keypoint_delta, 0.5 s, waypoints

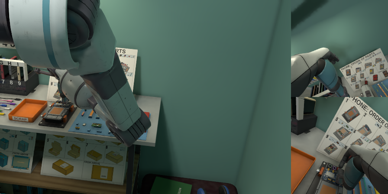R -317 671 1333, 0 100 0, 21 0 98, 0, tips 24 46 134, 27 70 136, 9 54 82. L -343 198 1368, 0 100 0, -2 0 -100, 119, tips 22 14 152, 30 -130 154, 6 -130 154. Camera 707, 3 42 91, 100 -7 0

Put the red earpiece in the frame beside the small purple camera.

R501502501500500494501500503t500505498i501496498m500500500 L500500500
